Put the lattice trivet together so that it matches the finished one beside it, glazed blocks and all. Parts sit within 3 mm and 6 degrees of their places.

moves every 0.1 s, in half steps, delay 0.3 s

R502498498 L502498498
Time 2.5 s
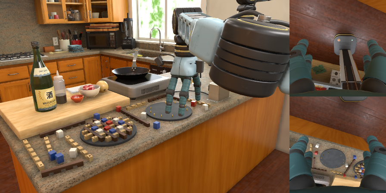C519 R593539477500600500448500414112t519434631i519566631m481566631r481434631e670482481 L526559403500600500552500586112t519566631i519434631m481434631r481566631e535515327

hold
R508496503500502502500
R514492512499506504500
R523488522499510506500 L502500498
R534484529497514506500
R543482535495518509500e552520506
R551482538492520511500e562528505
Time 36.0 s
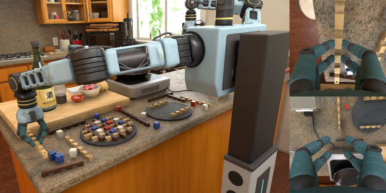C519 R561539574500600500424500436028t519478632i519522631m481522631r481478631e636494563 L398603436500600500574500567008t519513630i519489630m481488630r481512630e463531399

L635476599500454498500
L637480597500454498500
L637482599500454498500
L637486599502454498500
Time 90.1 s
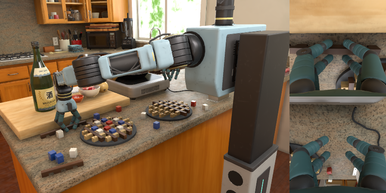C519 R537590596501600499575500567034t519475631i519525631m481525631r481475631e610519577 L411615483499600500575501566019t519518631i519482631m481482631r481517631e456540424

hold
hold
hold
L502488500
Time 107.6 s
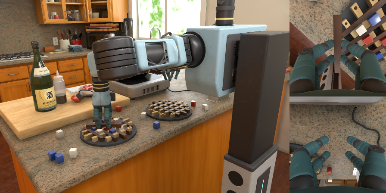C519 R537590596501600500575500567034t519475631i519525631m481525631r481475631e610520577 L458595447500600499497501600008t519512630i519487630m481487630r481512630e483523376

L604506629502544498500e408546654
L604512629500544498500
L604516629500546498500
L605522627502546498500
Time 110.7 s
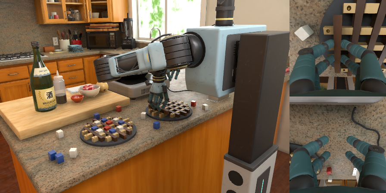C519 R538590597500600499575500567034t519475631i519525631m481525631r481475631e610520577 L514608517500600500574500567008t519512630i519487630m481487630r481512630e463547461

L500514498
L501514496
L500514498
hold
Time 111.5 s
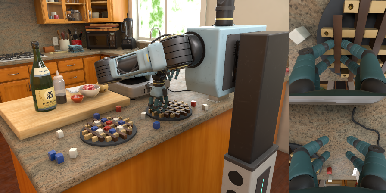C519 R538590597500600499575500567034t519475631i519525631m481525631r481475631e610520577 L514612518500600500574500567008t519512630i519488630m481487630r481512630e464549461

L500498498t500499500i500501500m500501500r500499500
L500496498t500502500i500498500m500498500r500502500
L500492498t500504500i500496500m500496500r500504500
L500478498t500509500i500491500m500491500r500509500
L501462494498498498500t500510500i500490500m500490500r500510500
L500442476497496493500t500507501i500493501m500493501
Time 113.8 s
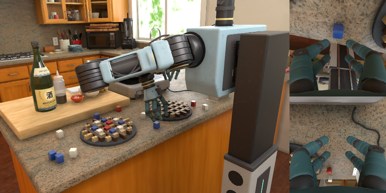C519 R538590597501600499575500567034t519475631i519525631m481525631r481475631e610520577 L513604481531593479556500583031t519524631i519476631m481476631r481524631e456545427

L501522496
L500514498502502500500
L500508498
hold
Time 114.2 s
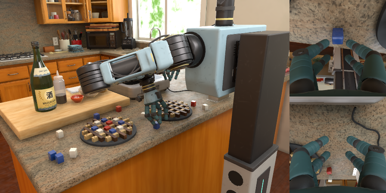C519 R537590597501600499575500567034t519475631i519525631m481525631r481475631e610520577 L513609480530592476563500578031t519524631i519476631m481476631r481524631e457548429

hold
hold
Lt500495500i500506500m500505500r500496501
hold
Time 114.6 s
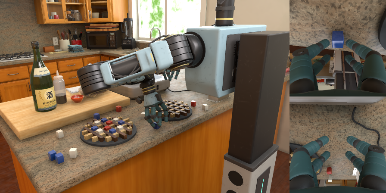C519 R538590597501600499575500567034t519475631i519525631m481525631r481475631e610520577 L513611480529593476563500577031t519524631i519476631m481476631r481524631e457548429

Lt500495500m500505500
Lt500496500i500505500m500505500r500495500
Lt500497499i500504499m500504499r500496499
Lt500492497i500513496m500512496r500487496
L500496498t500487495i500521491m500519492r500481492
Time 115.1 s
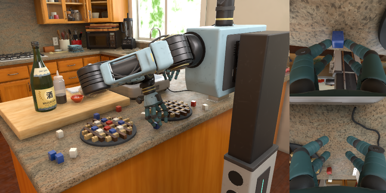C519 R538590597501600499575500567034t519475631i519525631m481525631r481475631e610520577 L513611480529593476563500577021t519519631i519481631m481481631r481521632e457548429

L500488498t500487495m500517492r500482492
L504474501m500511495r500489495
L512454516500502500500t500489496i500517493m500504498r500496498
L525436538500504500500t500490497i500515494m500502499r500498499
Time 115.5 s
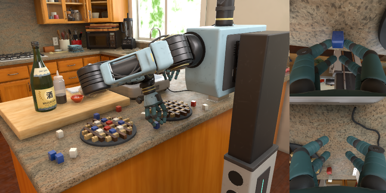C519 R538590597501600499575500567034t519475631i519525631m481525631r481475631e610520577 L513610480529593476563500577017t519517631i519483631m481494627r481507627e457548429

L544442573500506500500t500491497i500514495m500501500r500499500e503492602
L562458602500508500500t500492497i500513495m500500501r500499500
L573476620500508500500t500492498i500512496r500500501
L578484627500510500500t500493498
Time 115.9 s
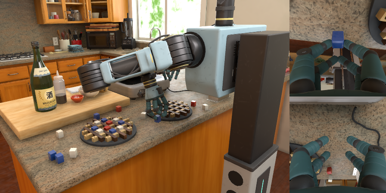C519 R537590596501600500575500567034t519475631i519525631m481525631r481475631e610520577 L515602484529593476564500577017t519517631i519483631m481494627r481507627e457547432

L580486627500510500500i500511496m500499500r500501500
L580488627502508498500t500494498i500510496m500498500r500502500
L579490625502508498500t500495499i500508497m500497501r500503501
L573498620504508499500m500497501r500503501
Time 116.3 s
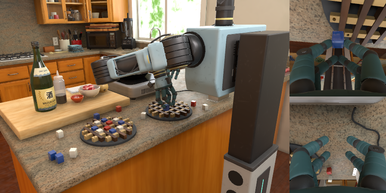C519 R538590597501600499575500567034t519475631i519525631m481525631r481475631e610520577 L527598505527592473569501573017t519517631i519483631m481493628r481508628e462547457

L558518598504506501500m500498501r500501501
L541534567504504501500
L521532535
Lm500499500r500501500
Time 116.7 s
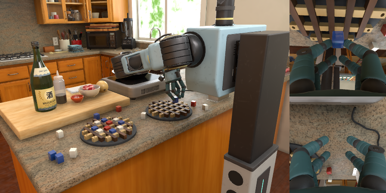C519 R538590597500600499575500567034t519475631i519525631m481525631r481475631e610519577 L540597527526592471573501569018t519517631i519483631m481491629r481510629e477547480

Lt500496498i500507498m500498500r500502500
Lt500496499i500506499m500498501
hold
L500502498t500493498i500510496m500503499r500497499
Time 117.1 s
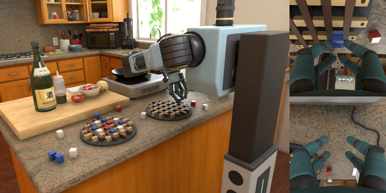C519 R538590597500600499575500567034t519475631i519525631m481525631r481475631e610519577 L544601534526592472573500568018t519517631i519483631m481490629r481511629e486548486

L501504496502502502500i500512496r500496499
L499508496504504503500t500494498i500510496m500503499r500498499
L499510496t500495498i500509497m500501500
L499512496i500507498m500498501r500502501
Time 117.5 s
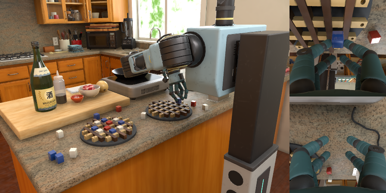C519 R538590597500600499575500567034t519475631i519525631m481525631r481475631e610519577 L544601534526593472573500568018t519517631i519483631m481489629r481511629e486548486

L501512496t500496499m500497501r500503501
L501514496
L500514498i500508497m500499500r500501500
L500514498
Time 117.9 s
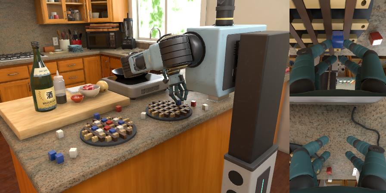C519 R538590597500600499575500567034t519475631i519525631m481525631r481475631e610519577 L544603533524593473575500567018t519517631i519483631m481490629r481510629e486548486

L500512498
L501510496t500495498
L499506496m500501500
L499504496r500499500
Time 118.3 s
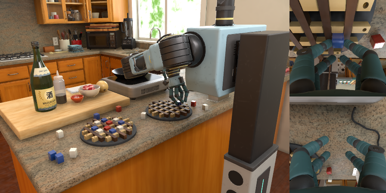C519 R538590597500600499575500567034t519475631i519525631m481525631r481475631e610519577 L544606534524593473575500567018t519518631i519483631m481489629r481512629e486549486

Lt500493498i500510497m500503499r500497499
Lt500491497i500512496m500505498r500495498
L500500498i500513496m500505498r500495498
hold
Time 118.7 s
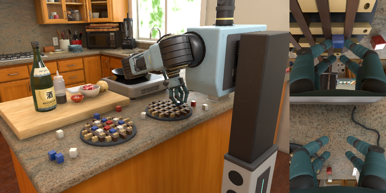C519 R538590597500600499575500567034t519475631i519525631m481525631r481475631e610519577 L544607533524593473575500567018t519518631i519483631m481490629r481511629e486550486

hold
hold
hold
hold
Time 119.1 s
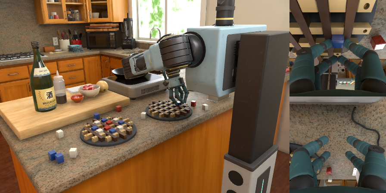C519 R538590597500600499575500567034t519475631i519525631m481525631r481475631e610520577 L544607534524593473574500567017t519517631i519483631m481493628r481508627e486550486

L499498496t500496499i500507498m500501500r500499500
L499496496t500501500i500500499m500501500r500501500
L499494496t500502500i500498500m500498500r500502500
L501490496t500504500i500496500m500495500r500504500
L501476496t500507500i500493500m500488501r500510501
L496462497t500506500i500494500m500487502r500511502
L474444496t500503500i500497500m500489503r500511503
L446440496i500499500m500492502r500508502
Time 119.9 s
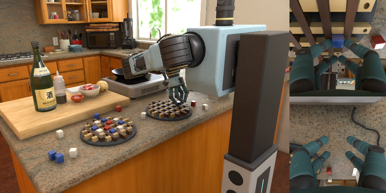C519 R538590597500600499575500567034t519475631i519525631m481525631r481475631e610520577 L544606533524593473575500567022t519519631i519481631m481492628r481509627e486550486

L406456494500498500500r500505502
L374482493r500503501
L351502494
L345510493498498500500
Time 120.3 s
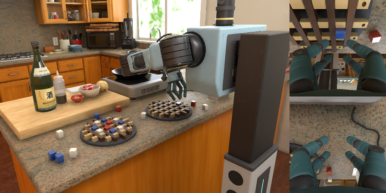C519 R538590597500600499575500567034t519475631i519525631m481525631r481475631e610519577 L541598533524593474574499567032t519525631i519476631m481479630r481521630e483546485

L343514493
L345514493
L345514493500498500500
L345514493
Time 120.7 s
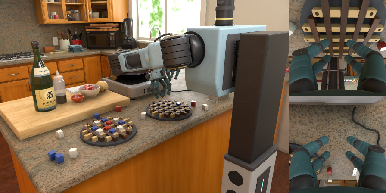C519 R538590597500600499575500567034t519475631i519525631m481525631r481475631e610519577 L517596533525593474574499568032t519525631i519476631m481477631r481523631e473544477

L345514493500498502500
L349516494
L375522496
L408528494500500502500
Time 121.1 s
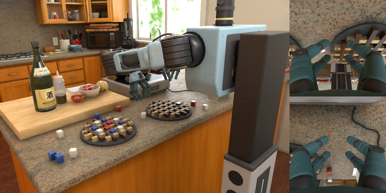C519 R538590597500600499575500567034t519475631i519525631m481525631r481475631e610519577 L490599533527593474573499569032t519525631i519476631m481477631r481523631e468542471

L448524496500500502500
hold
L496504497
hold
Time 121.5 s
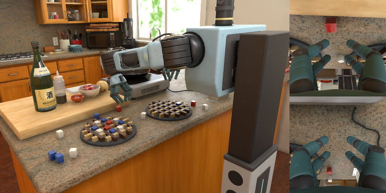C519 R537590597500600499575500567034t519475631i519525631m481525631r481475631e610519577 L467602532527593473572499569032t519525631i519476631m481477631r481523631e469541472

hold
L505512497500490502500
L507524497500482502500
L507532497500482502500
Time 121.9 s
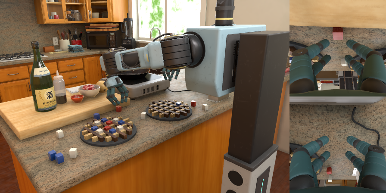C519 R538590597500600499575500567034t519475631i519525631m481525631r481475631e610519577 L464604532526593473572499569032t519525631i519476631m481477631r481523631e470542474

L505532497500488500500
L503522496
hold
hold
